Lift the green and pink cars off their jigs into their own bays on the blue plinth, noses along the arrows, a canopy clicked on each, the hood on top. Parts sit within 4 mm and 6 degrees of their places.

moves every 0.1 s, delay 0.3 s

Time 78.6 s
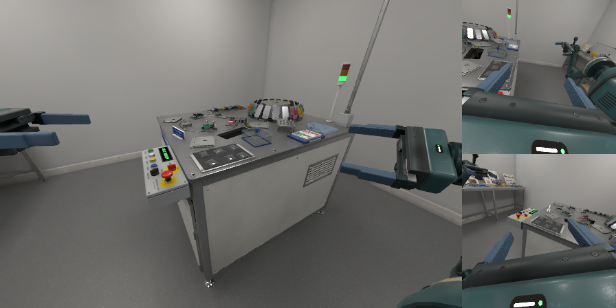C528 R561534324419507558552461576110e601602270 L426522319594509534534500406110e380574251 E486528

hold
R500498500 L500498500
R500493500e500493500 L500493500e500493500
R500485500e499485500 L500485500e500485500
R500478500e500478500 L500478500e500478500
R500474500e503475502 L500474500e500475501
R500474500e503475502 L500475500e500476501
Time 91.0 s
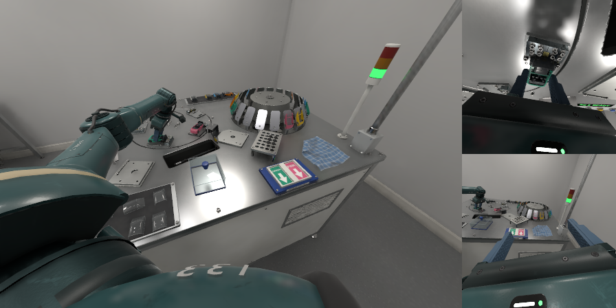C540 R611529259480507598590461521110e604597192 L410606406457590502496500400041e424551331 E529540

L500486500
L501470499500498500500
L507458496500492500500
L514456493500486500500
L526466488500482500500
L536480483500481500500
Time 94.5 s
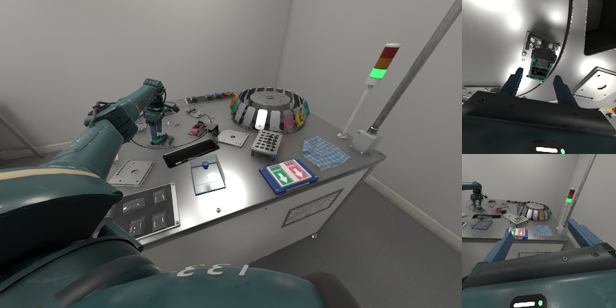C540 R611529259480507598590461521110e604597192 L412603404479598493506495400062e428548333 E529540

hold
L500500500500500500471
hold
hold
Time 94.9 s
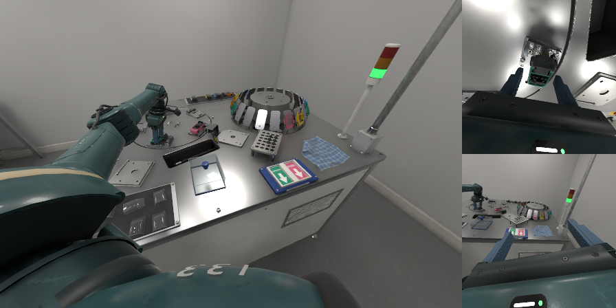C540 R611529259480507598590461521110e604597192 L413605404479598493506495400062e428549333 E529540

hold
hold
hold
hold
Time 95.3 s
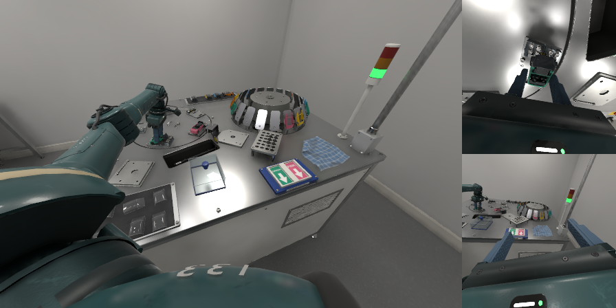C540 R611529259480507598590461521110e604597192 L413605404479598493506495400041e428549333 E529540

hold
L500487500
L502472499500499500500
L507459497500493501500
L514457493500487502500
L526466489500484502500
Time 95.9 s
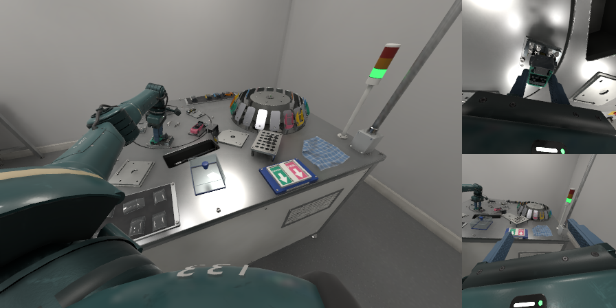C540 R611529259480507598590461521110e604597192 L413602404479598493506495400041e427547333 E529540

L535480484500482503500
L544492481500481503500
L548499479500481502500
L550501478499481502500
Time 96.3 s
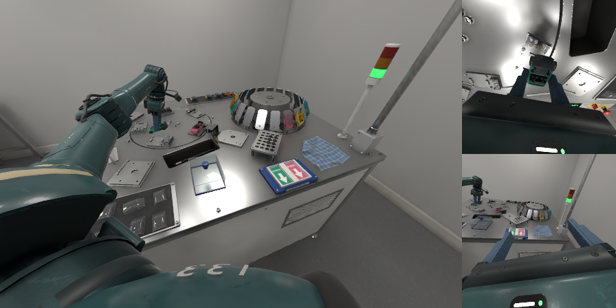C540 R611529259480507598590461521110e604597192 L421587401479597490524496403041e424543332 E529540

L551501478499481502500e509503503
L551501478499481502500e510494505
L551500478499481502500e512491505
L551500479499480501500e516493506
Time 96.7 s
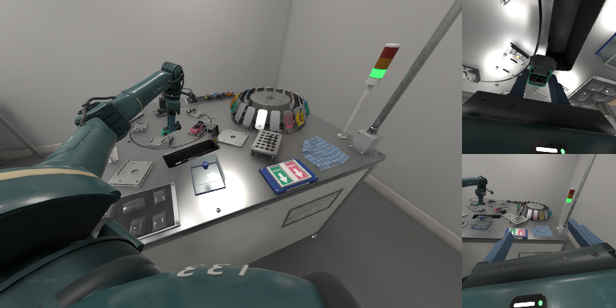C540 R611529259480507598590461521110e604597192 L443586391478596483553497415041e426546332 E529540

L551500479499481501500e517493506
L551502478498481502500e520494506
L551500478498481502500e522494506
Re498500500 L551499479498481501500e522489505
